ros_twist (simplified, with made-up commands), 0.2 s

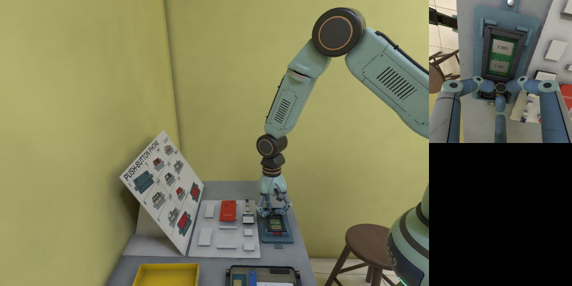R 357 -210 32, -1 0 -100, 94 -33 -1, 22, tips 0 -19 132, 16 10 132, -16 10 133. Base. Camera 449 570 573, 11 -93 -34, -99 -9 -6

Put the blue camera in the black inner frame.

twist: {linear: {x: 0.000, y: 0.000, z: 0.000}, angular: {x: 0.00, y: 0.00, z: 0.00}}
gripper: {position: 0.023}
thumb: {thumb_x: 0.000, thumb_y: 0.000, thumb_z: 0.000}
index: {index_x: 0.000, index_y: 0.000, index_z: 0.000}
middle: {middle_x: -0.006, middle_y: 0.001, middle_z: 0.000}
cmd_vel: {linear: {x: 0.000, y: 0.000}, angular: {z: 0.00}}
